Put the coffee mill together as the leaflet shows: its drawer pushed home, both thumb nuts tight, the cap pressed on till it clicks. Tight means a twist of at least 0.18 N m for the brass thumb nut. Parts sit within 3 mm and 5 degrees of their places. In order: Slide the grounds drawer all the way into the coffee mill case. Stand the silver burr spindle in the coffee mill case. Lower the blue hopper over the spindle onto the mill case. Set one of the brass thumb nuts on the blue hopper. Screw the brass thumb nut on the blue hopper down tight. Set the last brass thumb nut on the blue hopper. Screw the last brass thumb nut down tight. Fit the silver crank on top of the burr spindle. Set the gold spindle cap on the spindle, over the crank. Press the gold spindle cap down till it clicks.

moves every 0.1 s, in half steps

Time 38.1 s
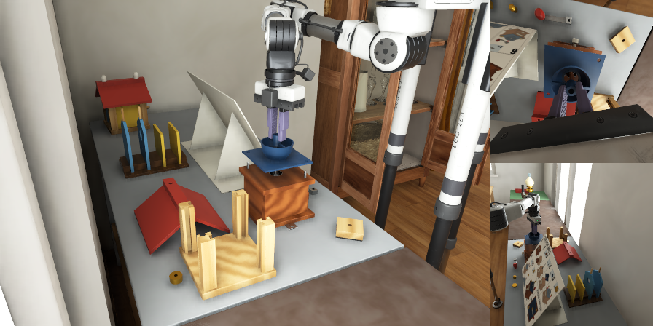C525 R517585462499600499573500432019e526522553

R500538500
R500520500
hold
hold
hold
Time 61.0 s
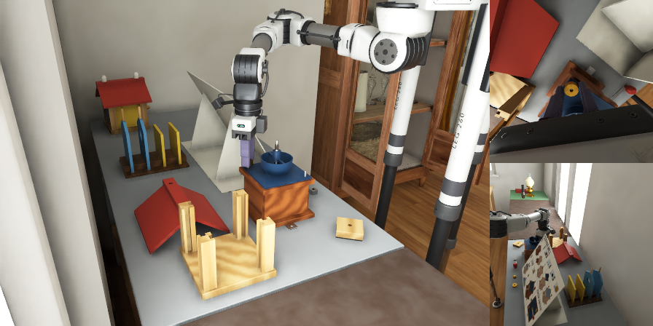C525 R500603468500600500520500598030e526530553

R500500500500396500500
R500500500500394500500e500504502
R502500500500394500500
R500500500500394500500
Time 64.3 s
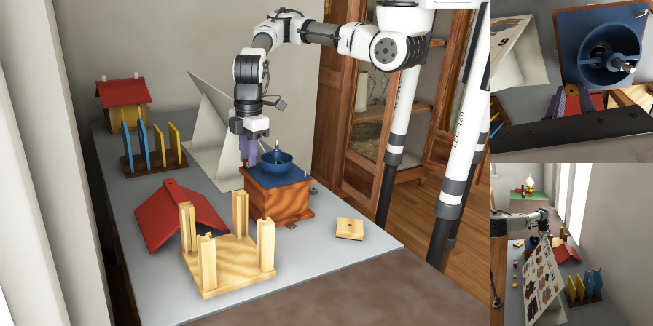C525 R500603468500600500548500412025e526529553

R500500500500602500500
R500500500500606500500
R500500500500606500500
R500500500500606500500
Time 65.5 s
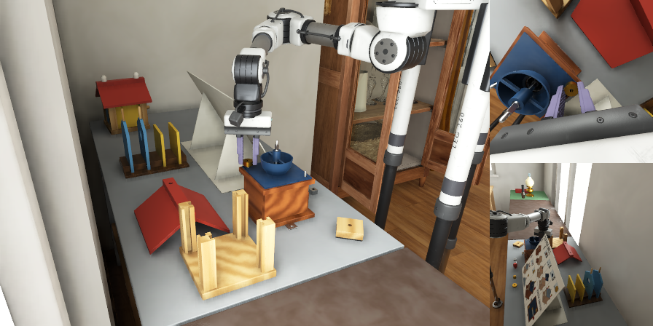C525 R500603468500600500402500519025e526529553

R500500500500606500500
R500500500500608500500e500508500
R500500500500608500500
R500500500500606500500
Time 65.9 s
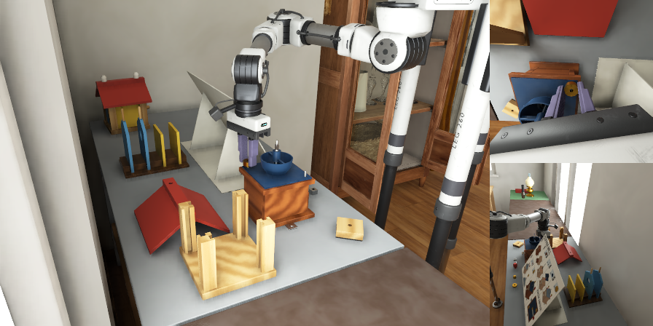C525 R500603468500600500442500582025e526530553

R502500500500606500500
R502500500500608500500
R502500500500608500500
R502500500500596500500e500508500
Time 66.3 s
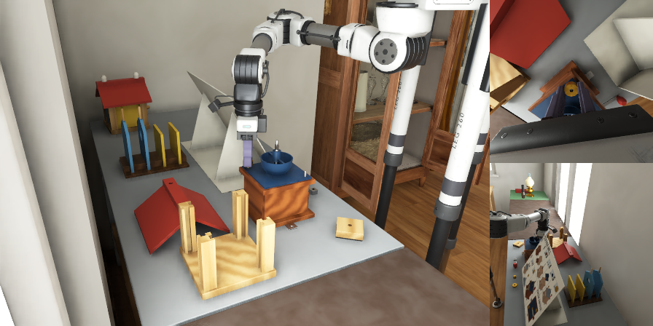C525 R500603468500600500515500599025e526530553

R502500500500560500500
hold
hold
R502500500500500500510
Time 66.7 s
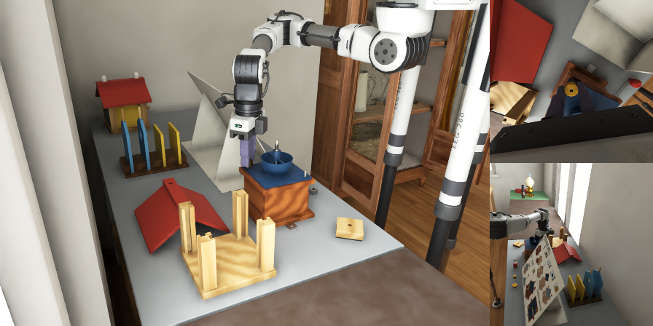C525 R500603468500600500540500591025e526531554

R502500500500500500505
hold
hold
hold
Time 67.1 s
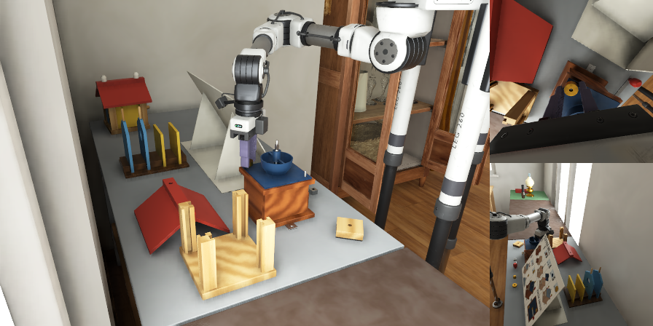C525 R500603468500600500541500591030e526531554

R498500500500472500500
R498500500500432500500
R500500500500404500500
R500500500500394500500
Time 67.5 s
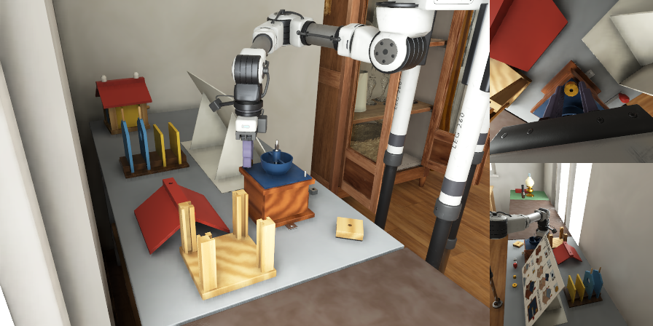C525 R500603468500600500502500600030e526530554

R500500500500392500500
R500500500500392500500
R500500500500394500500
R500500500500394500500e500502500
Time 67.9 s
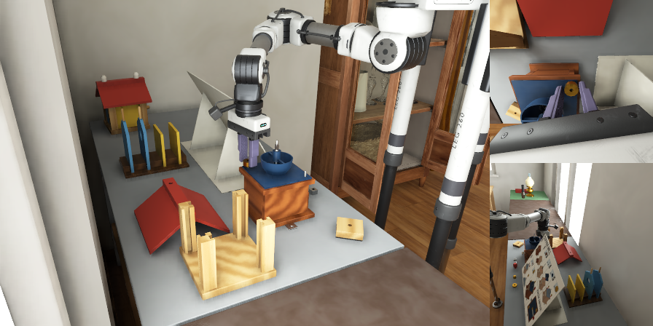C525 R500603468500600500432500573030e526529553

R500500500500394500500
R500500500500392500500
R500500500500392500500
R500500500500394500500
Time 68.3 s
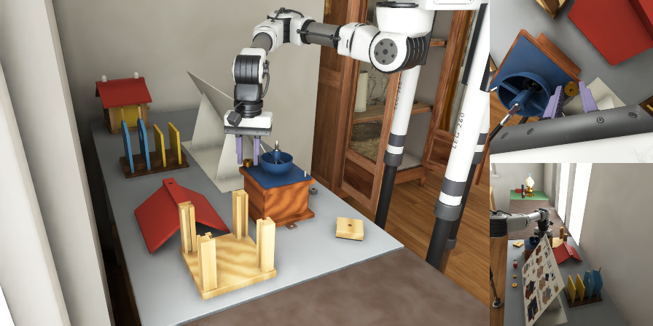C525 R500603468500600500400500506030e526529553

R500500500500394500500
R500500500500394500500
R500500500500392500500e500502500
R500500500500392500500
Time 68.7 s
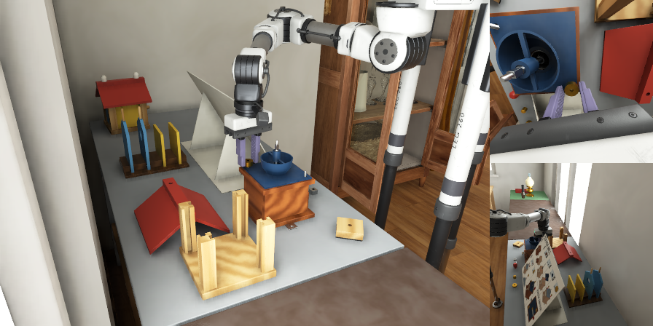C525 R500603468500600500424500436030e526529553

R500500500500394500500
R500500500500394500500
R500498500500394500500
R500498500500394500500e500504500
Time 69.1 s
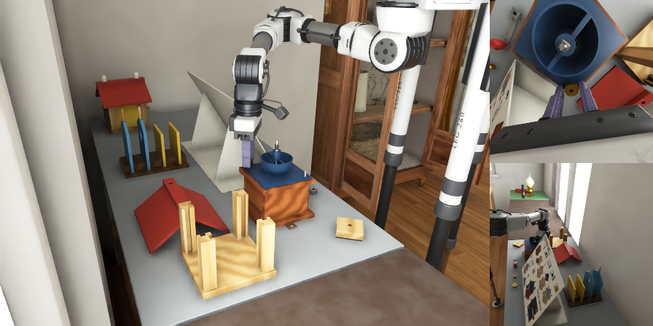C525 R500603468500600500489500401030e526528553

R500500500500392500500
R500502500500392500500
R500500500500420500500
R500500500500462500500
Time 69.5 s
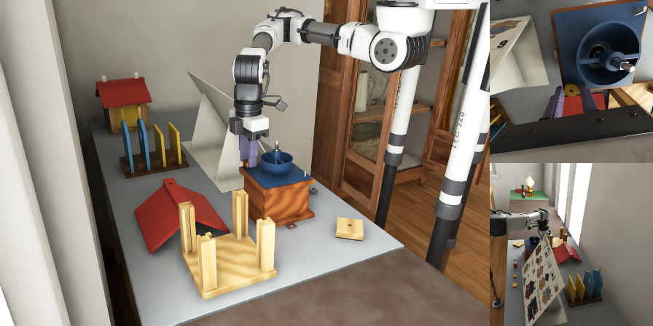C525 R500603468500600500556500417030e526528553

R500500500500490500500
hold
R500500500500500500471
hold
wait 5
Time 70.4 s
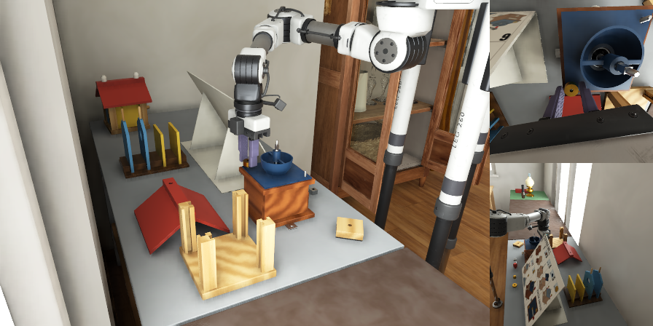C525 R500603468500600500560500420029e526528553

hold
hold
hold
hold
R500500500500526500500
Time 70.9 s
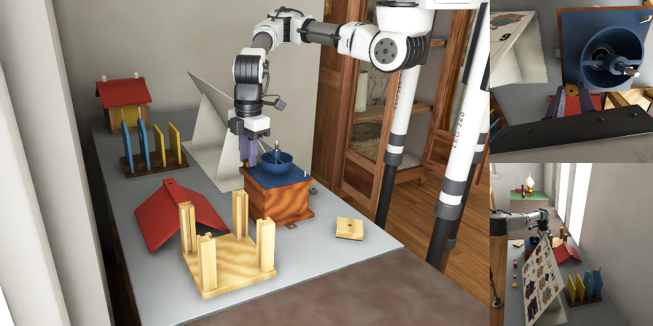C525 R500603468500600500559500419025e526528553

R500500500500568500500
R500500500500598500500
R500500500500606500500
R500500500500606498500e500504500
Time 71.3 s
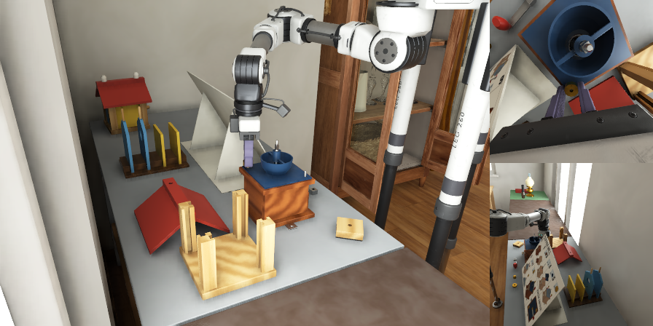C525 R500603468500600500495500400025e526528553

R500500500500606498500
R500500500500608500500e500506500
R500500500500608500500
R500500500500606500500
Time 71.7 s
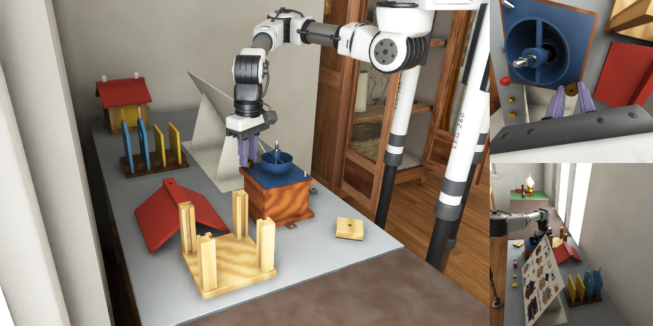C525 R500603468500600500428500431025e526529553

R500500500500606500500
R500500500500606500500e500502500
R500500500500608500500
R500500500500608500500
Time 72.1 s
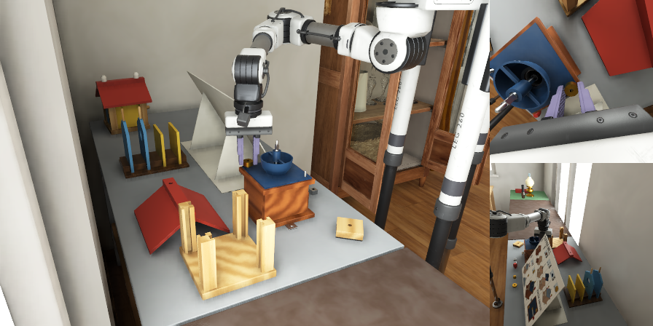C525 R500603468500600500400500500025e526529553

R500500500500606500500e500506502
R500500500500606498500
R500500500500608498500
R500500500500608500500
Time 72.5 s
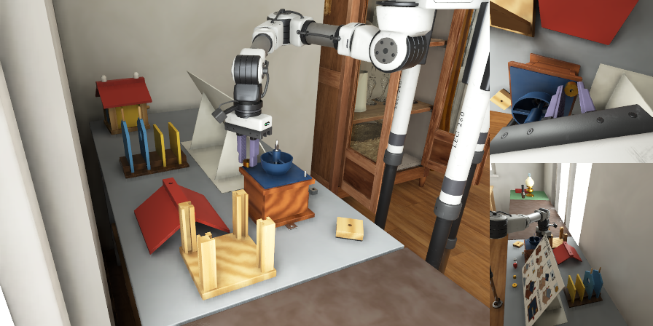C525 R500603468500600500428500569025e526530554

R502500500500606500500
R502500500500606500500
R502500500500608500500
R502500500500608498500e500508500
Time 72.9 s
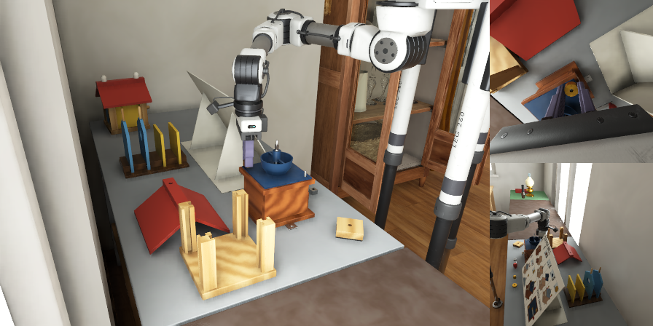C525 R500603468500600500496500600025e526530554

R502500500500606498500
R502500500500580498500
R502500500500540500500
hold
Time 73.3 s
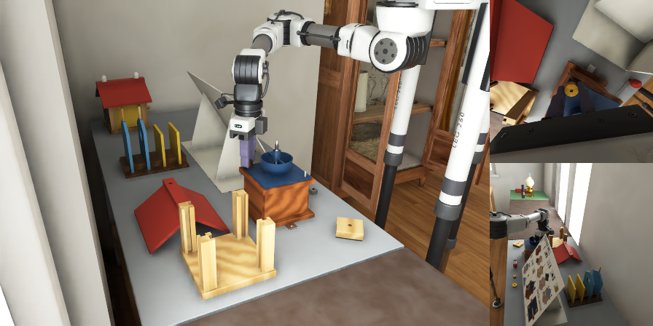C525 R500603468500600500541500591025e526531554

hold
R502500500500498500510
R502500500500498500505
hold
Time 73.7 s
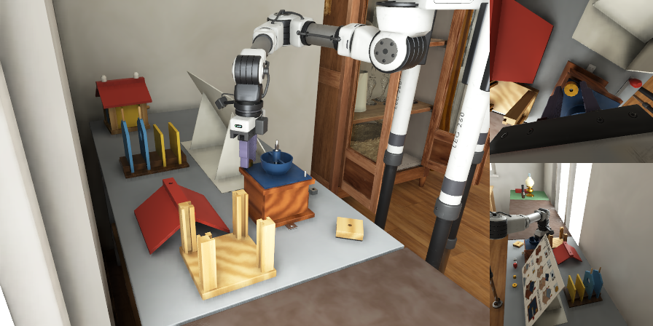C525 R500603468500600500540500591034e526531554

hold
hold
R500500500500474500500
R500500500500432500500
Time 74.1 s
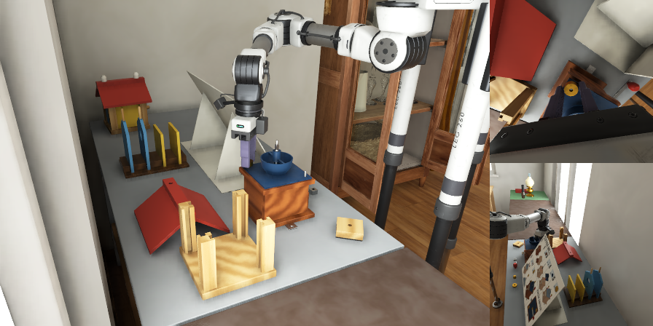C525 R500603468500600500529500596030e526531554

R500500500500404500500
R498500500500394500500e500502500
R498500500500394500500
R500500500500394500500
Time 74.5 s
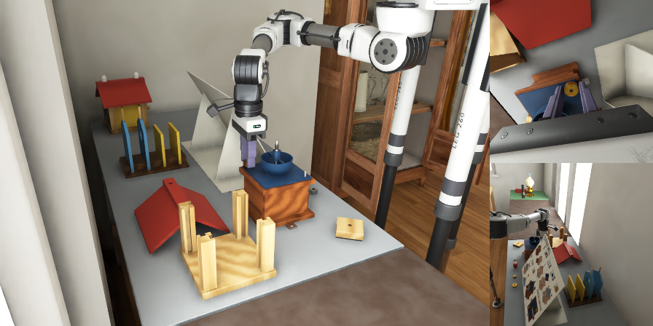C525 R500603468500600500456500590030e526530554

R500500500500394500500
R500500500500392500500
R500500500500392500500
R500500500500394500500
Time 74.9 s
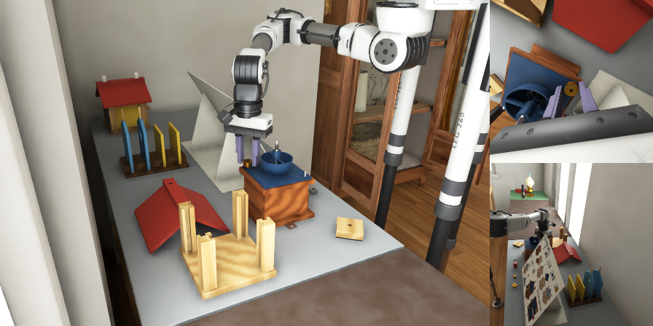C525 R500603468500600500406500534030e526529553

R500500500500394500500
R500500500500394500500e500502500
R500500500500394500500
R500500500500394500500
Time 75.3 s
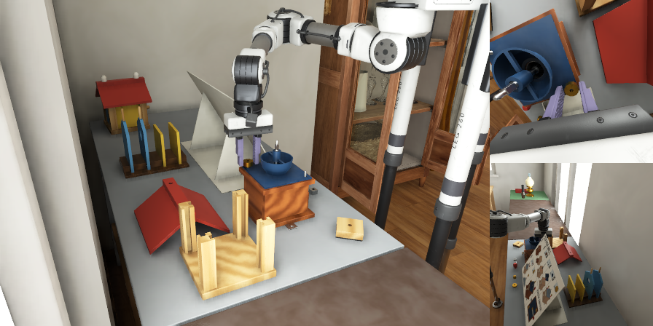C525 R500603468500600500408500460030e526529553

R500498500500392500500
R500500500500392500500
R500500500500394500500
R500500500500394500500
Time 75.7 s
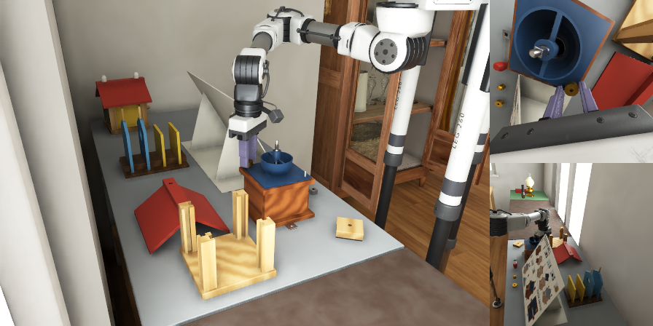C525 R500603468500600500461500408030e526528553

R500500500500394500500
R500500500500394498500e500504502
R500500500500394498500
R500500500500394500500
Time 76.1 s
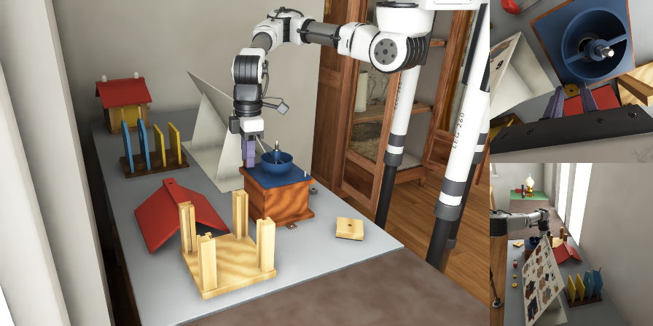C525 R500603468500600500535500406030e526528553

R500500500500420500500
R500500500500460500500
hold
hold
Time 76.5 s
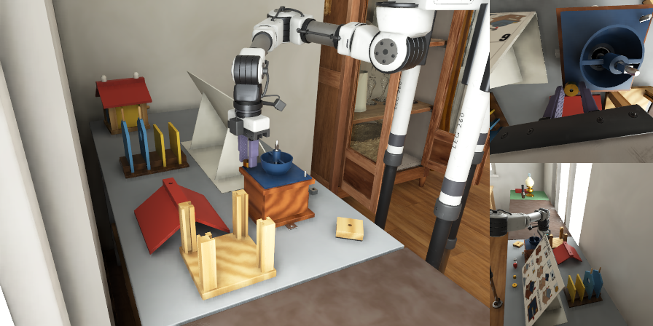C525 R500603468500600500559500419030e526528553

R500500500500500500471
hold
hold
hold
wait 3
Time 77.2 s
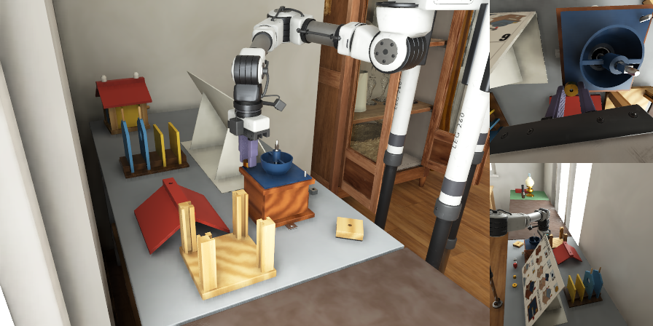C525 R500603468500600500559500419025e526528553

R500500500500528500500
R500500500500568500500
R500500500500596500500
R500500500500604500500e500504500
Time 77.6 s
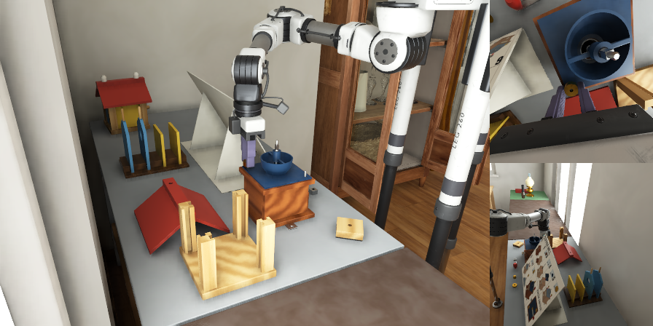C525 R500603468500600500523500403025e526528553

R500500500500606500500
R500500500500608500500
R500500500500608500500e500506500
R500500500500606500500
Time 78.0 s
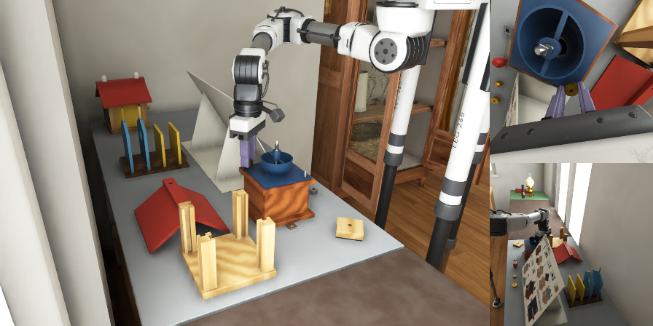C525 R500603468500600500449500414025e526529553

R500500500500606500500
R500500500500606500500
R500500500500608500500
R500500500500608500500
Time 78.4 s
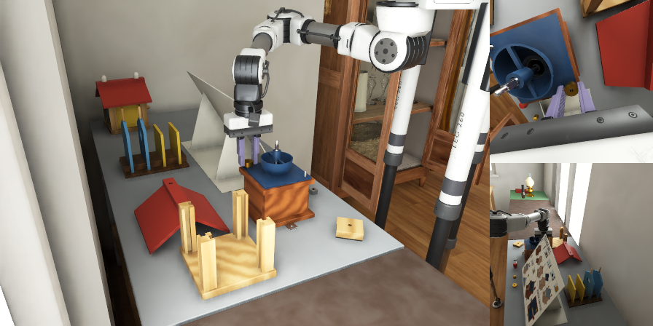C525 R500603468500600500404500472025e526529553

R500500500500606500500e500506500
R502500500500606500500
R502500500500606500500
R502500500500606498500
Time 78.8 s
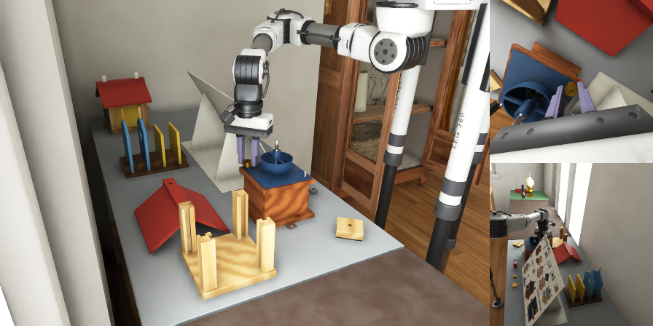C525 R500603468500600500411500546025e526530554

R502500500500606498500
R502500500500608500500e500506500
R502500500500608500500
R502500500500606498500
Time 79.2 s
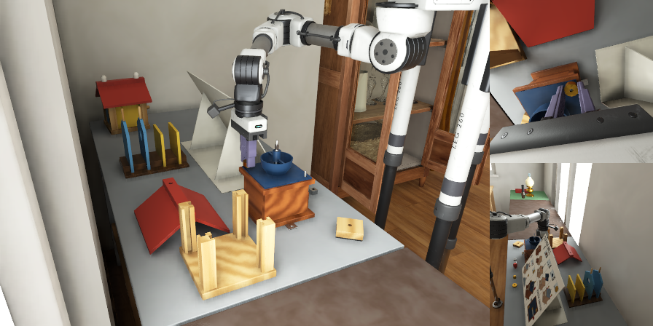C525 R500603468500600500468500595025e526530554

R502500500500606498500
R502500500500606498500e500506500
R502500500500580500500
R502500500500540500500
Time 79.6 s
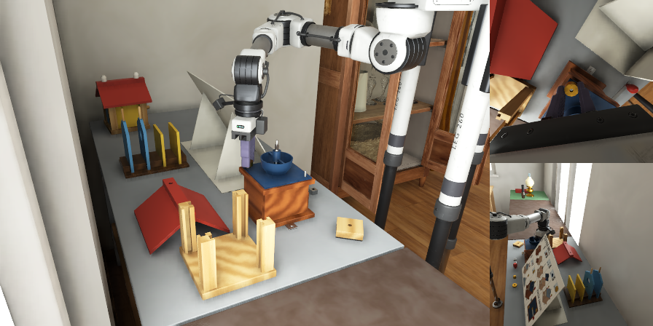C525 R500603468500600500536500593025e526531554

hold
hold
R502500500500500498510
R502500500500500498505
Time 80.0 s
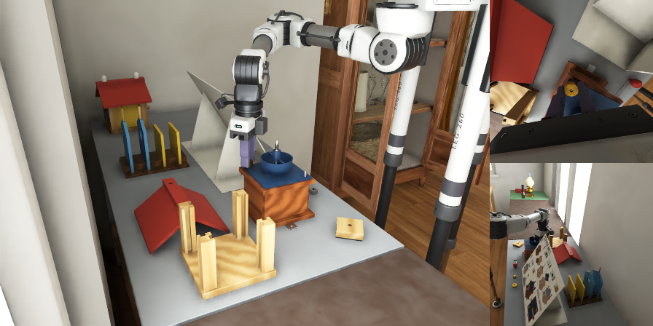C525 R500603468500600500541500591025e526531554

hold
R502500500500498500500
hold
R498500500500472500500
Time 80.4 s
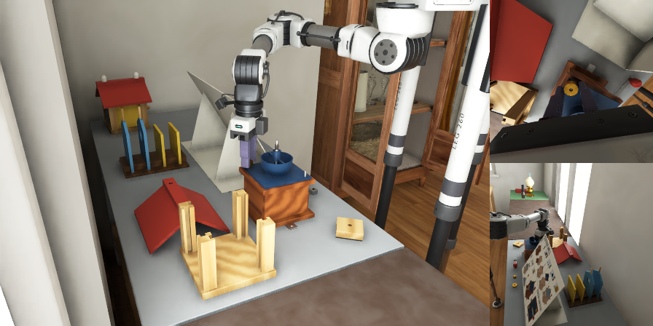C525 R501603468500600500540500591030e526531554

R500500500500432500500
R500500500500404500500
R500500500500394500500
R500500500500394500500
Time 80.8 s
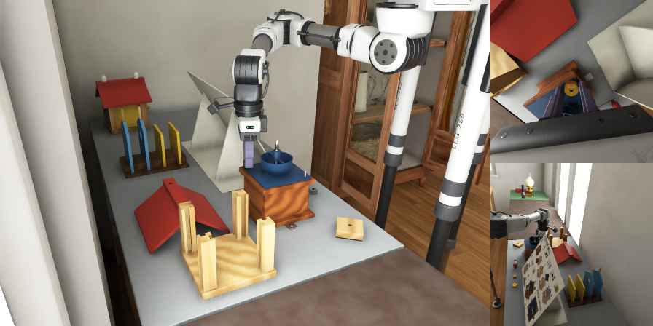C525 R500603468500600500483500598030e526530553

R500500500500394500500
R500500500500394500500
R500500500500394500500
R500500500500394500500
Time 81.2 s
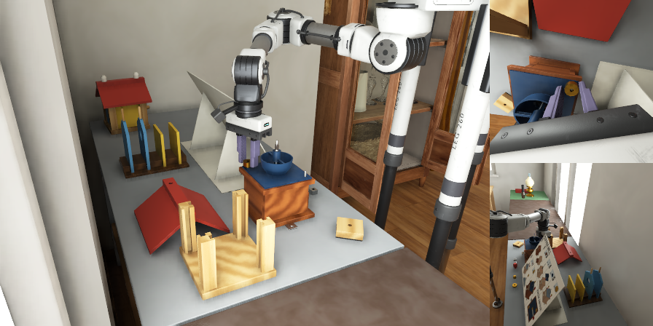C525 R500603468500600500420500560030e526529553

R500500500498392500500
R500500500498392500500e502504504
R500500500500394500500
R500500500500394500500
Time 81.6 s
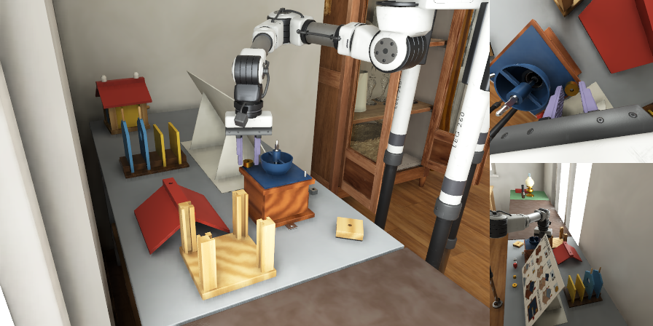C525 R500603468500600500401500488030e526529553

R500500500500394500500
R500500500500394500500
R500500500500392500500e500504500
R500500500500392500500
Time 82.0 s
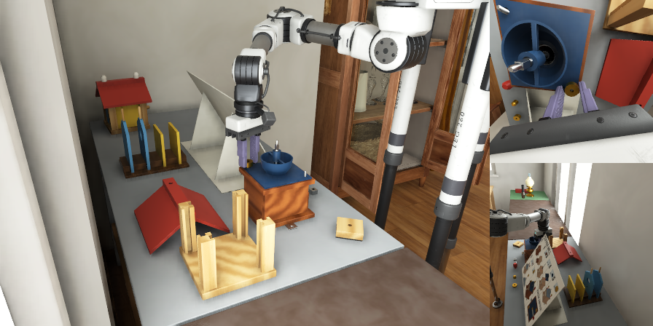C525 R501603468500600500437500423030e526529553

R500500500500394500500
R500498500500394500500
R500500500500394500500
R498500500500394500500
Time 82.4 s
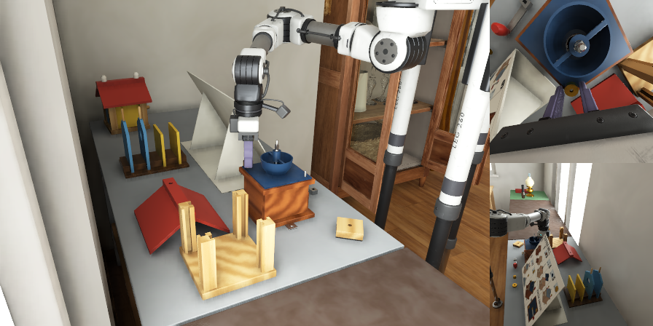C525 R501603468500600500507500400030e526528553

R500500500500394500500
R500500500500420500500
R500500500500460500500
hold
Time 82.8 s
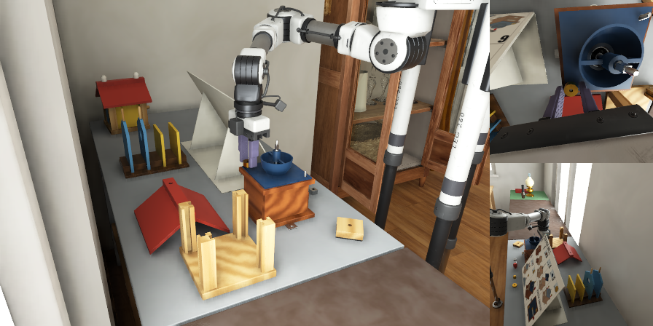C525 R500603468500600500558500419030e526528553

hold
R500500500500500500471
hold
hold
hold
